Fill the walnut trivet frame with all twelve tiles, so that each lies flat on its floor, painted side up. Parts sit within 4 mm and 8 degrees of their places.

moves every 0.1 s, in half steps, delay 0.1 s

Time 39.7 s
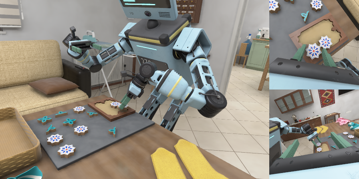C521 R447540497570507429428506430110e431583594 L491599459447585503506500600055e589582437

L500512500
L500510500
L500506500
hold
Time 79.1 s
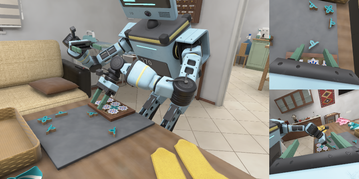C521 R447540497570507429428506430110e431583594 L456597447451582470447499585064e553567434

L403500455498520506500e455482512
L402500457496520505500e449484519
L404500458496520507500
L406502458496520507500
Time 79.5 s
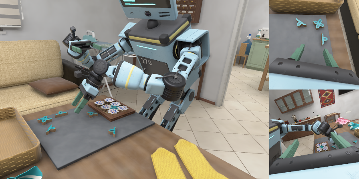C521 R447540497570507429428506430110e431583594 L438597439445580476459499591064e544564437

L406502458496522507500
L415500463498518506500
L430504469499512504500
L447508476497508503500
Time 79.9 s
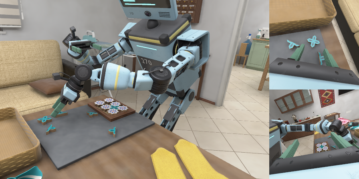C521 R447540497570507429428506430110e431583594 L417597430439577483473499596064e527559447

L461510483
L476510489
L489508495
hold
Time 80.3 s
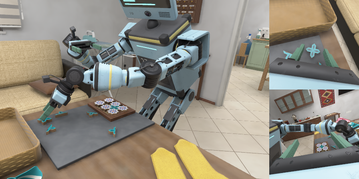C521 R447540497570507429428506430110e431583594 L411599427438577484474500597064e521557452

hold
hold
L500502500
hold
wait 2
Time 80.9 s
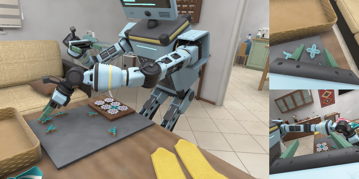C521 R447540497570507429428506430110e431583594 L411599427438577483474500597064e520557452

L498506499
L496514499
L498518501
L499516502
L501510498
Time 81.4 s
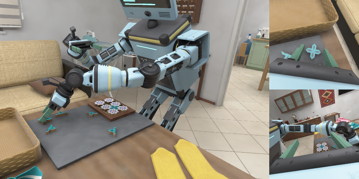C521 R447540497570507429428506430110e431583594 L410602427438577483474500597064e520557454

L501504498500502500500
hold
hold
L500500500500500500488
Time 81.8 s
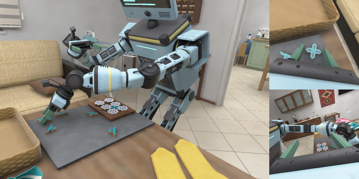C521 R447540497570507429428506430110e431583594 L410603427438577484475500597064e519558454

hold
hold
hold
L500498500
L500488500
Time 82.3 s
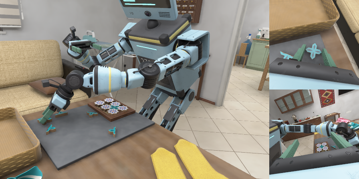C521 R447540497570507429428506430110e431583594 L410603427438577484475500597055e519558454

L502474501500498500500
L518462511500496500500
L536460525500492500500
L556476537500486500500
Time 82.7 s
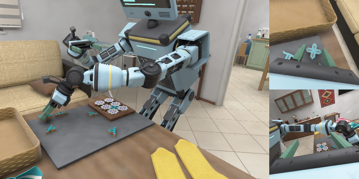C521 R447540497570507429428506430110e431583594 L412598428438577483474500596055e522557451

L567492549502484501500
L576500555502482501500
L579500556500482500500
L583502557501482498500
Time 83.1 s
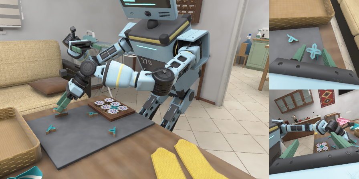C521 R447540497570507429428506430110e431583594 L428595439440576475461500592055e538563440

L585502560501480498500
L584500562500480500500
L585500560500480500500
L585502560501480498500e522516496
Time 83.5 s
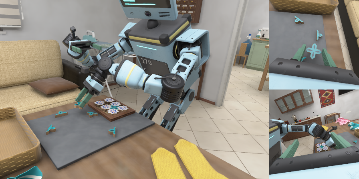C521 R447540497570507429428506430110e431583594 L445594451444576468450500587055e545567437

L583500559501480498500e515514498
L579500556501482498500e507498496
L574500553500484500500e501474488
L557504539500486500500e495468488
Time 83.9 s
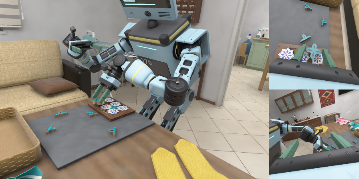C521 R447540497570507429428506430110e431583594 L465594464450576460437500578055e549567436

L535510525e495480494
L515510513e497488497
L505508504e497488497
Le497490497
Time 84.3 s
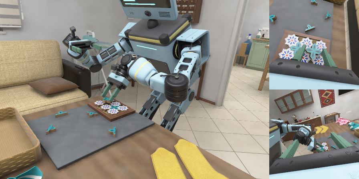C521 R447540497570507429428506430110e431583594 L471596469452576457434500575055e548564435

hold
hold
hold
hold
L500504500
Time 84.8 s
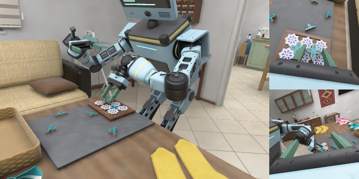C521 R447540497570507429428506430110e431583594 L472596469452577457434500575055e548563434

L500506500e499488498
L501510498e499482496
L501512498e499488498
L500514500e500498500
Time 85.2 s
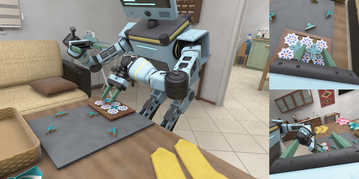C521 R447540497570507429428506430110e431583594 L472599469452577457433500575055e548560434

L500512500e500502500
hold
L500502500
hold
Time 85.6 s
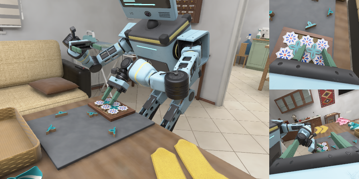C521 R447540497570507429428506430110e431583594 L472600469452577458434500575055e548561433

hold
L500500500500500500510
hold
hold
hold
